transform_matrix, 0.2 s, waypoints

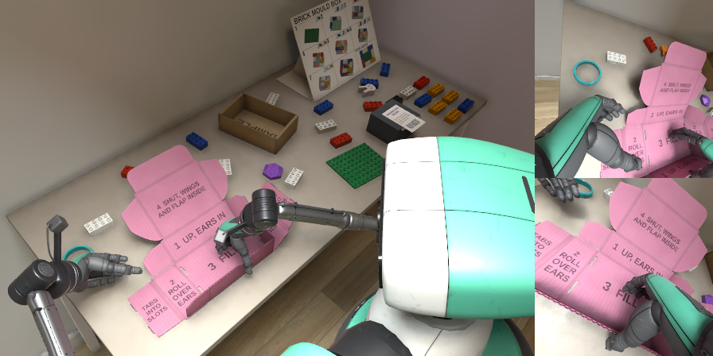R 455 -17 30, -24 10 -97, 97 -2 -24, 87, tips 14 -4 124, 21 97 126, 5 100 124, -13 98 121, -28 98 106. L 563 193 97, -39 -79 -47, -80 4 60, 82, tips 15 1 125, 21 -96 126, 4 -96 125, -12 -96 122, -28 -98 106. Base. Camera 8 378 945, 46 -51 -73, -70 -71 5
right matrix: 0.048 0.970 -0.240 0.455 0.995 -0.025 0.100 -0.017 0.091 -0.243 -0.966 0.030; gripper: 0.087; thumb: 0.014 -0.004 0.124; index: 0.021 0.097 0.126; middle: 0.005 0.100 0.124; ring: -0.013 0.098 0.121; little: -0.028 0.098 0.106
left matrix: 0.458 -0.798 -0.391 0.563 -0.609 0.039 -0.792 0.193 0.647 0.601 -0.468 0.097; gripper: 0.082; thumb: 0.015 0.001 0.125; index: 0.021 -0.096 0.126; middle: 0.004 -0.096 0.125; ring: -0.012 -0.096 0.122; little: -0.028 -0.098 0.106
base: 0.000 0.000 0.000

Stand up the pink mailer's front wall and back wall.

right matrix: 0.037 0.960 -0.276 0.455 0.994 -0.008 0.107 -0.018 0.101 -0.279 -0.955 0.019; gripper: 0.093; thumb: 0.010 0.000 0.125; middle: 0.008 0.116 0.123
left matrix: 0.582 -0.745 -0.326 0.590 -0.499 -0.011 -0.866 0.184 0.642 0.667 -0.378 0.093; gripper: 0.078; thumb: 0.015 -0.001 0.125; index: 0.021 -0.093 0.126; middle: 0.004 -0.091 0.125; ring: -0.012 -0.091 0.122; little: -0.028 -0.096 0.107
